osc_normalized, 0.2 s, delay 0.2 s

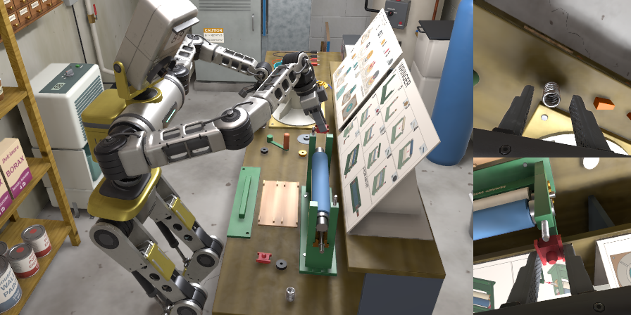R 534 128 265, 41 3 -91, -8 100 0, 28. L 290 521 39, 0 0 -100, -33 95 0, 44. Base. Camera 551 -1046 949, -19 80 -57, 98 21 -3

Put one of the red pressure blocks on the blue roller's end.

[0.001, 0.001, -0.129, 0.000, 0.000, 0.000, 0.54, -0.001, -0.002, -0.005, 0.000, 0.000, 0.000, 0.19, 0.000, 0.000, 0.000]
